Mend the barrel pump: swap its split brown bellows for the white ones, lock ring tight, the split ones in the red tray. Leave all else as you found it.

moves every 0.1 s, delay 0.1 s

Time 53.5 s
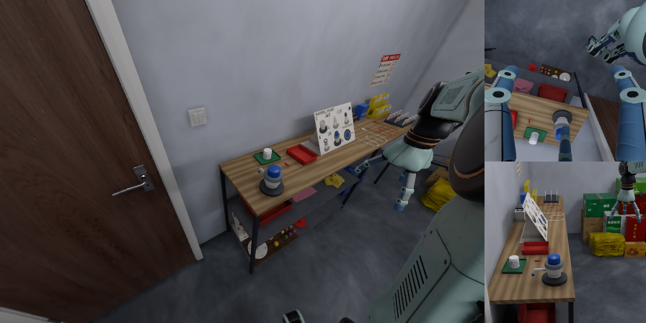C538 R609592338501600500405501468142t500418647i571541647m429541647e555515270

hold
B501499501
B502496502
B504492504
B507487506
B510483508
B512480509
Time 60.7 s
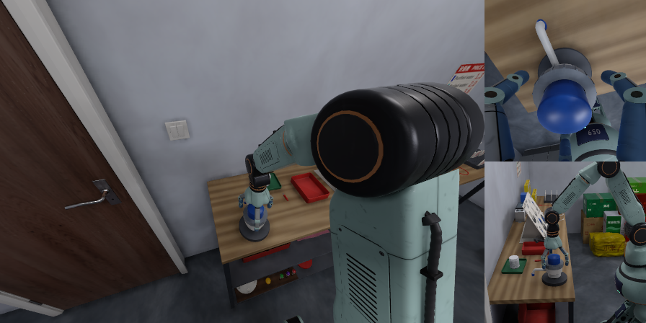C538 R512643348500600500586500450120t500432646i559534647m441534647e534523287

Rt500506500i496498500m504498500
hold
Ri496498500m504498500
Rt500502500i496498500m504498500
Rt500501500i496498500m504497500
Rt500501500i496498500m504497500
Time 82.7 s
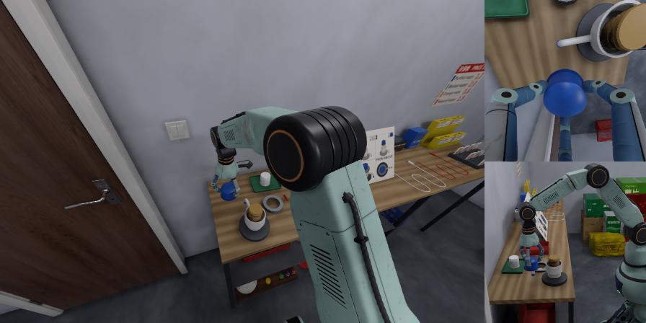C538 R483632368501600500468500405058t500463646i532519646m468518646e522534299

R498551502500499501500
R499546501
R500538500501500500500
R501525499
R501514499t500512496i485490495m516492495
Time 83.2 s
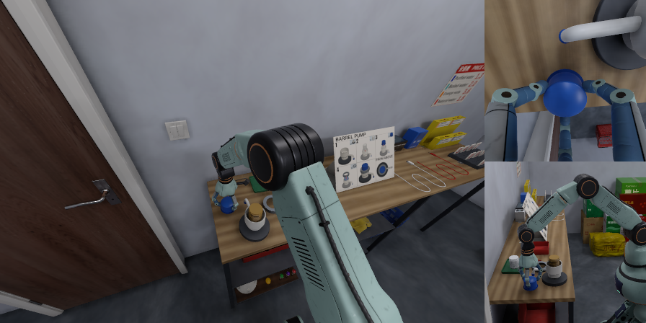C538 R481658369500600499469500405058t500463646i532518646m468518646e516544308

R500506500t500504499i495497499m505497499
R500502500t500499500i501501500m499500500
Rt500497500i502502500m497501500
R500501500t500495500i504502500m496502500
Rt500491500i508505500m492505500
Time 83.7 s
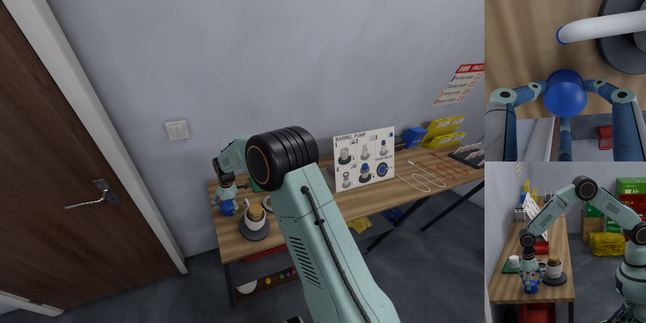C538 R481661369500600500469500405062t500461646i534520646m466519646e516546309

Rt500493500i507504500
Rt500496500i504502500m496503500
hold
hold
R500487500
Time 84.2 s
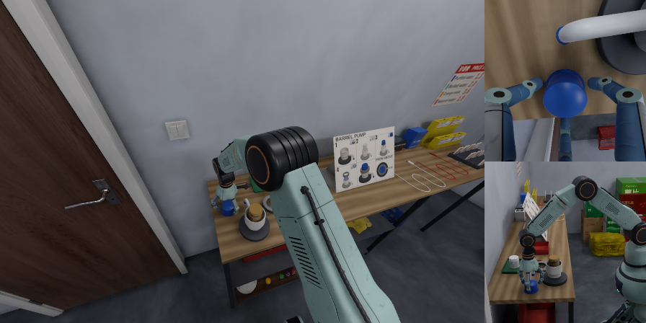C538 R481661369500600500469500405078t500453646i541523646m459524646e516546309

R500472500
R500461500
R502455499t500501500i499499500m501499500
R505451496t500505500i494497500m506496500
R509453493t500501500i499500500m501499500
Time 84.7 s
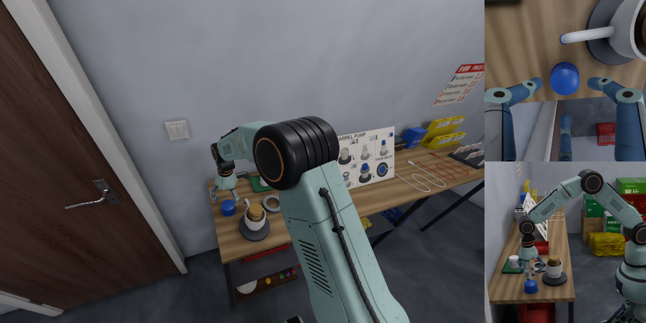C538 R482640368500600501469501405075t500454646i540523646m461523646e520536301

R515457489
R522463485
R531474479
R537486474m499501500
R539494472
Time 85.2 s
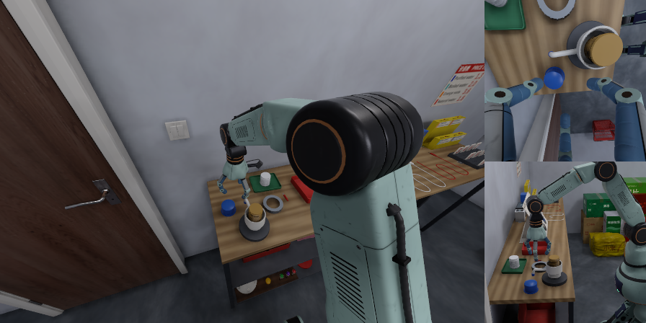C538 R494623360500600501469501405075t500454646i539523646m461522646e528526290

R538500472
R532506477
R523508484
R512506492
hold
